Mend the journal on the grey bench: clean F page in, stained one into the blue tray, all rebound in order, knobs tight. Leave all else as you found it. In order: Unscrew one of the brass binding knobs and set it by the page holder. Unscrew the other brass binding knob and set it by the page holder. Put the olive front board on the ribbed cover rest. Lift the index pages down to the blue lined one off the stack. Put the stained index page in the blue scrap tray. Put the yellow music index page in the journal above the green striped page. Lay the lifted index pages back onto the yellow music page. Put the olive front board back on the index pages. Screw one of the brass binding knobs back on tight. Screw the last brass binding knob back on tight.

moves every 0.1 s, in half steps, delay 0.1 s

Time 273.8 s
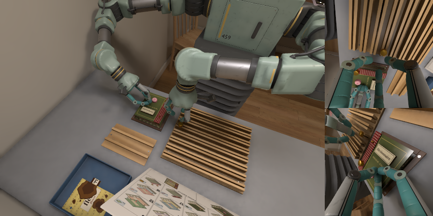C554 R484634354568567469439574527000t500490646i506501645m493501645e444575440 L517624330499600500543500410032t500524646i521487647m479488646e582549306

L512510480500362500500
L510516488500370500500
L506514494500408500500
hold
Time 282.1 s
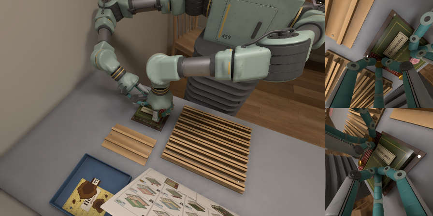C554 R484634354568567469439575527000t500490647i507501645m494501645e444575440 L497631335499600500444500583015t500516646i513492646m486492646e563551321

L503498501498640501500
L503498501498640501500
L503498501500640500500
L503498501499630498500
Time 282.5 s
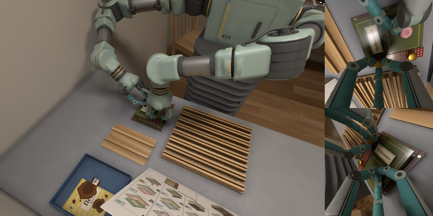C554 R484634354568567469439575527000t500490647i507501645m494501645e444575440 L497631335499600500526500597015t500516646i513492646m486492646e563550321

L503498501499592498500
hold
hold
L504498500501502502500
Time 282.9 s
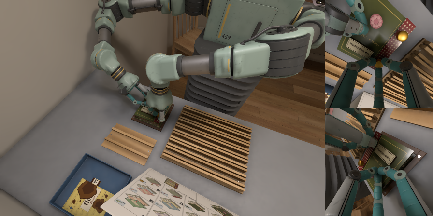C554 R484634354568567469439575527000t500490647i507501645m494501645e444575440 L497631335500600500576500564015t500516646i513492646m486492646e563549322

Rm502502499
hold
L503498501500498500500t500491496i489508493m512505494
L503498501500466500500t500496498i495504497m505502497
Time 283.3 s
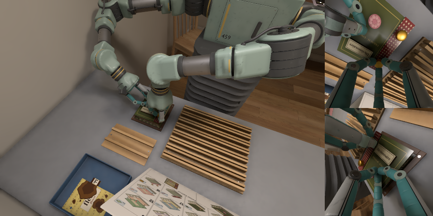C554 R484634354568567469439575527000t500490647i506501645m493501645e444575440 L497631335499600500577500564015t500515646i513492646m486492646e563549322

L503496501500420500500t500501500i500499500m499500500
Rm503502500 L503496501500382500500t500502500i501499500m498499500
L502494499500366500500t500503500i502498500m497500500
L503494501500362500500t500504500i503498500m497499500
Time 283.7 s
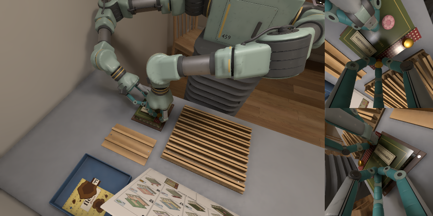C554 R484634354568567469439575527000t500490646i506501645m493501645e444576440 L497631335499600500556500583018t500517647i515492647m485490646e563549322

L503496501500360500500e499514498
L503498501501360502500i503498500
L503498501501360502500t500501500
L503498501501362502500t500501500m499500500
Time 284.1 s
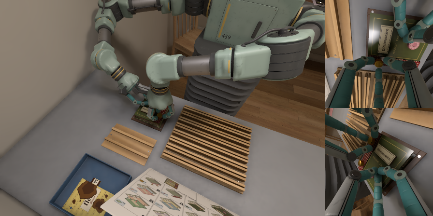C554 R484634354568567469439575527000t500490646i507501645m493501645e444575440 L497631335500600500466500594025t500521647i518490647m482490646e563550321

L504498503500362500500
L503498501500360500500
L503496501500360500500m499499500
L503496501501360502500
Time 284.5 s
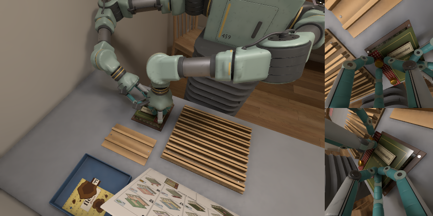C554 R484634354568567469439575527000t500490646i507501645m493501645e444575440 L497631335500600500407500537027t500522647i519489646m481490646e564552321

L503496501501362502500
L503498501500362500500
L503498501502360499500
L503498501502360499500
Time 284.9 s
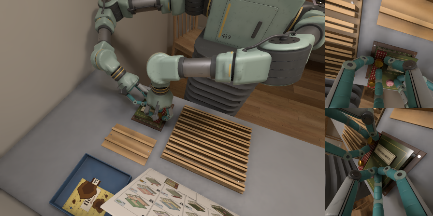C554 R484634354568567469439575527000t500490646i507501645m493501645e444575440 L497631335499600500411499455028t500522647i519489646m481489646e564553320

L503498501501360502500
L503498501500362500500
L503498501500362500500
L503496501500360500500
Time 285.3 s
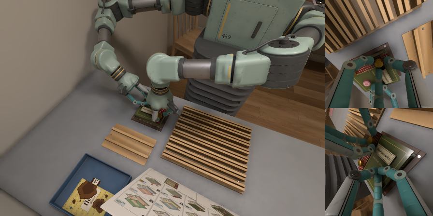C554 R484634354568567469439575527000t500490646i507501645m493501645e444575440 L497631335499600500475500403028t500522647i519489646m481489646e564554319

L503498501500360500500
L503498501500360500500
L503498501501362502500e503524496
L503496501501362502500
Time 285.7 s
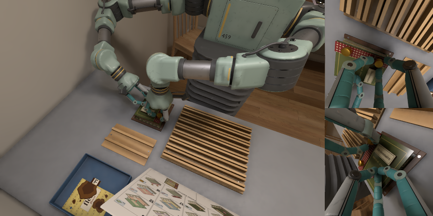C554 R484634354568567469439575527000t500490646i507501645m493501645e444575440 L497631335500600500556500417028t500522647i519489646m481489646e564556319

L503498501501362502500
L503500501500394500500
L503502501500440500500t500498500i499501500m501500500
Lt500495500i496503500m503502500
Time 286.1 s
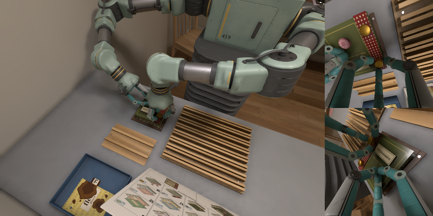C554 R484634354568567469439575527000t500490646i507501645m493501645e444575440 L497631335499600500597501476028t500522647i519489646m481489646e565560318

Lt500495500
Lt500495500i496502500m503502500
L503498501t500495500i496502500m504502500
Lt500500499i495502500m504502500
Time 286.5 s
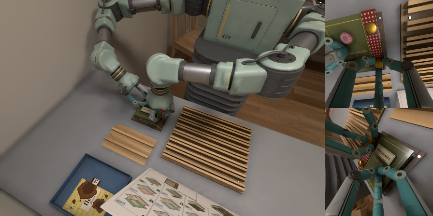C554 R484634354568567469439575527000t500490646i507501645m493501645e444575440 L497631335499600500600501493021t500518647i516491647m483490646e565560318

Lt500501500i500500499
Lt500496498i496502498m502502499
Lt500490497i491505495m507504496
Lt500486494i486508492m512507493
Lt500488495
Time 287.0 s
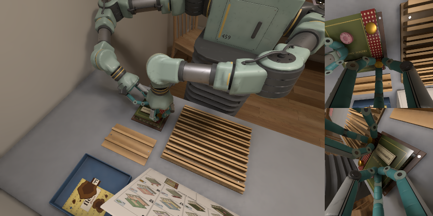C554 R484634354568567469439575527000t500490646i507501645m493501645e444575440 L497632335499600500600500492017t500516647i515492647m486492646e565560318

L503498501500534500500t500491496i490506495m508505496
L501498502500580500500
L503498501500618500500
L503498501500634500500
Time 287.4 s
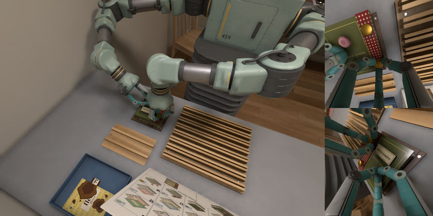C554 R484634354568567469439575527000t500490646i507501645m493501645e444575440 L497632335500600500597500474016t500515647i513491646m486492646e565560318

L503498501500638500500i491508495m510505495
L501498502500640500500t500490495i490509494m511505494
L503498501498640501500t500488495i488510493m513506493
L503498501498640501500i488510493
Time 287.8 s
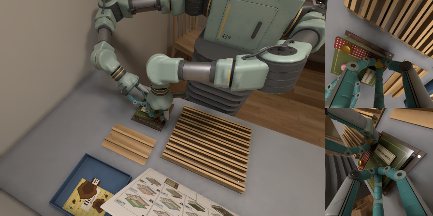C554 R484634354568567469439575527000t500490646i507501645m493501645e444575440 L497632335500600500547500412016t500515647i513491646m486492646e565557319

L503496501498640501500
L503498501500638500500
L503498501500638500500i488510493
Rt500503498 L503498501500638500500
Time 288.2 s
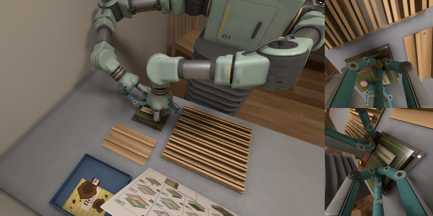C554 R484634354568567469439575527000t500490646i507501645m493501645e444575440 L497632335499600500464500407015t500515647i513491646m486492646e564554320

L503498501500640500500
L503498501500640500500
L503498501498640501500
L503498501498640501500
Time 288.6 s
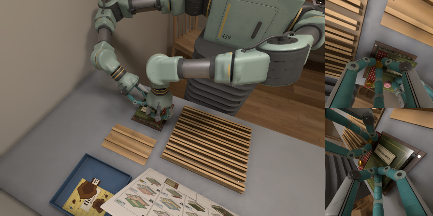C554 R484634354568567469439575527000t500490646i507501645m493501645e444575440 L497632335500600500411500455015t500515647i513491646m486492646e564553320

L503498501498640501500i489511493
L503498501500638500500
L503498501500638500500
L503498501500640500500
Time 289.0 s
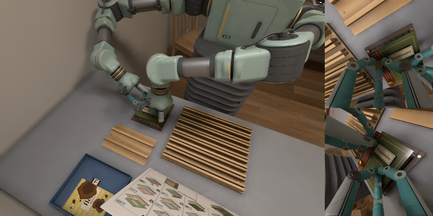C554 R484634354568567469439575527000t500490646i507501645m493501645e444575440 L497632335499600500412499547015t500515647i513492646m486492646e564551321

L503498501500640500500
L503498501498640501500
L503498501498638501500
L503498501498640501500
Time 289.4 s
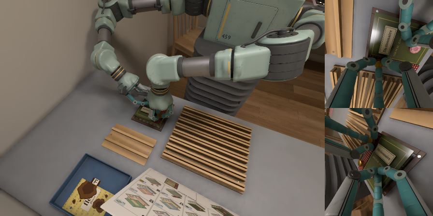C554 R484634354568567469439575527000t500490646i507501645m493501645e444575440 L497632335499600500477500597015t500515647i514492646m486492646e563550321

Rt500504498 L502498499499640498500
L502498499499638498500
L502498499500604500500
L503498501500560500500
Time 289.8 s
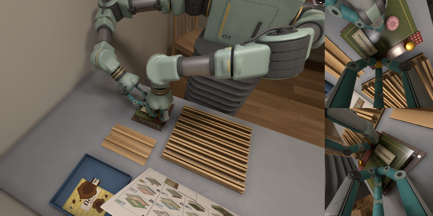C554 R484634354568567469439574527000t500490646i507501645m493501645e444575440 L497632335500600500558500582015t500515647i514492646m486492646e563549322

hold
Li490510494m511505494
Lt500491496i493508496m508504496
hold
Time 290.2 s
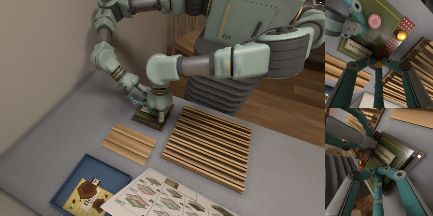C554 R484634354568567469439575527000t500490646i507501645m493501645e444575440 L497632335500600500577500563015t500515647i514492646m486492646e563549322

L503496501501486502500t500494497i495506497m505503497
L503496501501444502500t500499499i499501499m501501499
L503496501500400500500t500501500i501499500m499500500
L503494501500370500500t500502500i501498500m498499500
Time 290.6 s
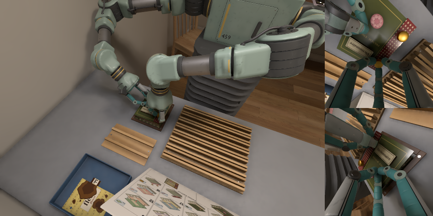C554 R484634354568567469439575527000t500490646i506501645m493501645e444575440 L497632335499600500570500571017t500516647i515493647m486491646e563549322

L503494501500362500500t500503500i502498500m497499500
L502494499500360500500t500506500i503498500m496498500
L503496501500360500500t500505500i503498500e499514498
L503498501500360500500t500503500
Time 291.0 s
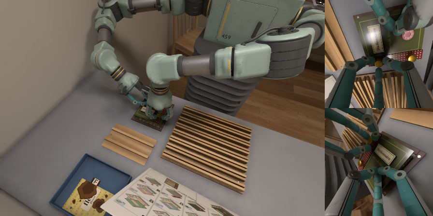C554 R484634354568567469439575527000t500490646i506501645m493501645e444575440 L497631335500600500497500600023t500520647i517491647m483490646e563549322

L504498503500362500500
L503498501500362500500
L503498501501362502500m500500501
L503498501501360502500
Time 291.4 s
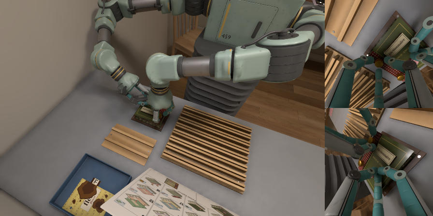C554 R484634354568567469439575527000t500490646i506501645m493501645e444575440 L497631335500600500430500572028t500523647i519489647m481489646e563551321

L503498501500360500500
L503496501500360500500t500499499
L503496501500360500500
L503498501500362500500
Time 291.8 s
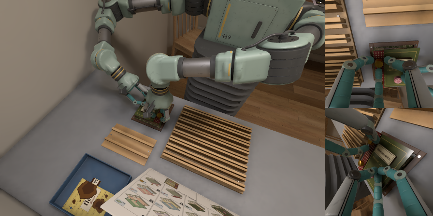C554 R484634354568567469439575527000t500490646i506501645m493501645e444575440 L497631335500600500400500495028t500523647i519489647m481489647e564552321

L503498501500362500500
L503498501500360500500
L503498501501360502500
L503498501501360502500
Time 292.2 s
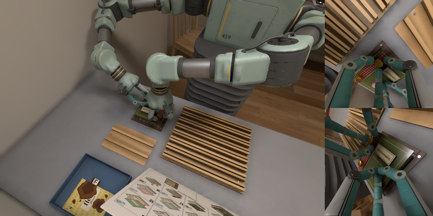C554 R484634354568567469439575527000t500490646i507501645m493501645e444575440 L497631335500600500446500416028t500522646i519489647m481489647e564553320

L503498501501362502500
L503496501500362500500
L503498501502360499500
L503498501502360499500
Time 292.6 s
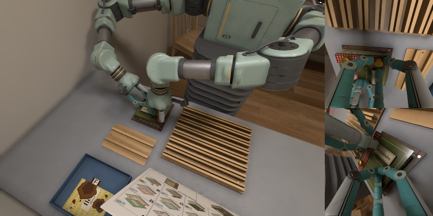C554 R484634354568567469439575527000t500490646i506501645m493501645e444575440 L497631335499600500527500404028t500522646i519489647m481489647e564555319

L503498501502360499500
L503496501500362500500e499526498
L503498501500376500500
L503500501501418502500
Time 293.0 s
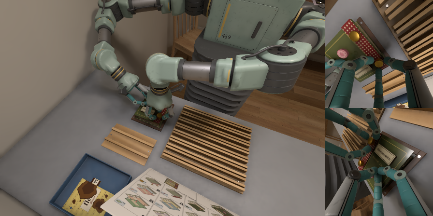C554 R484634354568567469439575527000t500490646i507501645m493501645e444575440 L497631335500600500590500457028t500522646i519489647m481489647e565558319

L503504501t500496501i495503500m505503500
L504502503498490501500
Rt500505499 Lt500495500m505503500
L503498501t500494500i495503500m505503500
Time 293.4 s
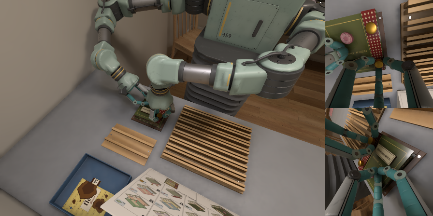C554 R484634354568567469439575527000t500490646i507501645m493501645e444575440 L497632335499600500600501492022t500519647i516491647m484491647e565561318

Lt500498499i497501499m501501499
Rt500504498 Lt500495498i494503497m506504497
Lt500492495i489506493m511507493
Lt500490495i488507493m512507493
L503496501500514500500t500492496i490506494m511506494
L503496501500556500500i491506495m510505495
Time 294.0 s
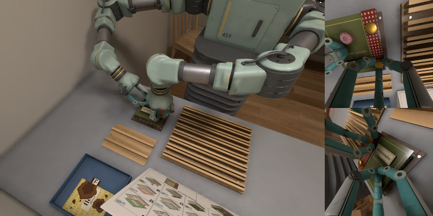C554 R484634354568567469439575527000t500490647i507501645m493501645e444575440 L497632335499600500600501492016t500516646i514492646m486492646e565561318

L503496501500600500500
L503496501500630500500i490507495
L503496501500638500500t500492496m511506494
L503496501500640500500t500490496i488508494m512507494
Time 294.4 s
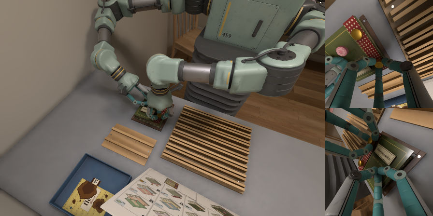C554 R484634354568567469439575527000t500490647i507501645m493501645e444575440 L497632335499600500590500456016t500516646i514492646m486492646e565559319

L503496501500638500500t500489495i486509492m514508492
L503496501498638501500
L503496501498638501500
L503496501498640501500
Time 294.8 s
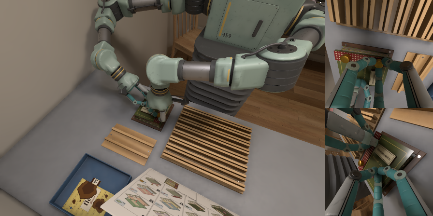C554 R484634354568567469439575527000t500490647i507501645m493501645e444575440 L497632335500600500517500401016t500516646i514492646m487492646e564556319

L503496501500640500500
L503496501500640500500
L503496501500640500500
L503496501498640501500
